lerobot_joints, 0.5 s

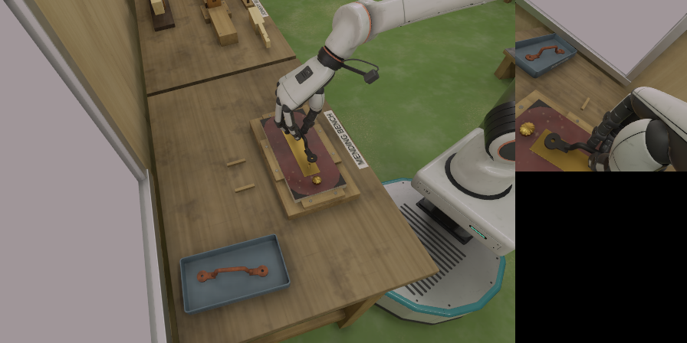R joints 55 -3 117 23 47 -72, 431 -354 134, 0 1 -100, 96 -30 0, 4, tips 21 52 177, 35 76 179, 9 79 178, -15 61 80, -31 59 73. Torso joints 387. Base. Camera 808 81 754, -27 -51 -81, -82 56 -8
{"j1.pos": 54.8, "j2.pos": -2.7, "j3.pos": 117.5, "j4.pos": 22.8, "j5.pos": 46.8, "j6.pos": -71.8, "grip.pos": 3, "thumb_x.pos": 20.7, "thumb_y.pos": 52.0, "thumb_z.pos": 177.0, "index_x.pos": 34.7, "index_y.pos": 76.4, "index_z.pos": 179.1, "middle_x.pos": 8.7, "middle_y.pos": 79.2, "middle_z.pos": 177.9, "ring_x.pos": -14.7, "ring_y.pos": 60.6, "ring_z.pos": 79.6, "little_x.pos": -31.2, "little_y.pos": 59.2, "little_z.pos": 72.6, "t1.pos": 386.5, "forward.pos": 0.0, "left.pos": 0.0, "turn_left.pos": 0.0}

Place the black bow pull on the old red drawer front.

{"j1.pos": 54.4, "j2.pos": -2.5, "j3.pos": 118.9, "j4.pos": 23.2, "j5.pos": 43.8, "j6.pos": -70.0, "grip.pos": 0, "thumb_x.pos": 23.9, "thumb_y.pos": 73.1, "thumb_z.pos": 169.9, "index_x.pos": 30.7, "index_y.pos": 64.4, "index_z.pos": 174.1, "middle_x.pos": 8.2, "middle_y.pos": 71.1, "middle_z.pos": 174.0, "ring_x.pos": -15.1, "ring_y.pos": 61.1, "ring_z.pos": 79.2, "little_x.pos": -30.3, "little_y.pos": 58.8, "little_z.pos": 72.9, "t1.pos": 386.6, "forward.pos": -0.1, "left.pos": 0.1, "turn_left.pos": 0.0}
